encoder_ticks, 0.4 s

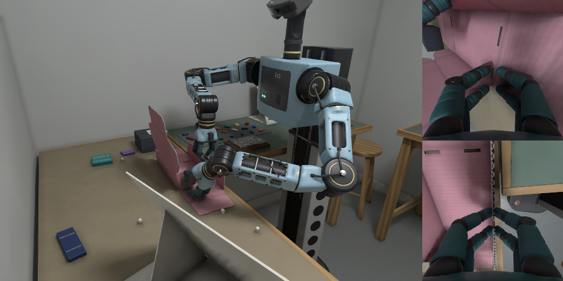R joints 81 24 -96 110 77 -83 -99, 382 -20 58, 4 1 -100, -99 -11 -4, 0, tips 19 -5 129, 19 7 130, -19 7 130, -19 -5 130. L joints 16 41 -30 107 73 -63 -42, 469 107 28, 23 -67 -71, -23 67 -71, 11, tips 19 14 131, 19 -13 131, -19 -13 131, -19 14 131. Torso joints 672. Base. Camera 690 896 521, -32 -87 -37, -94 34 1
2969,2319,957,3295,2921,1099,921,0,19,-5,129,19,7,130,-19,7,130,-19,-5,130,2234,2516,1711,3264,2876,1331,1566,11,19,14,131,19,-13,131,-19,-13,131,-19,14,131,672,0,0,2048

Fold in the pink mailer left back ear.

2962,2313,949,3284,2911,1107,917,0,19,17,115,19,-28,103,-19,-28,104,-19,31,101,2302,2426,1650,3212,2809,1323,1610,13,19,14,131,19,-15,131,-19,-15,131,-19,14,131,671,0,0,2048
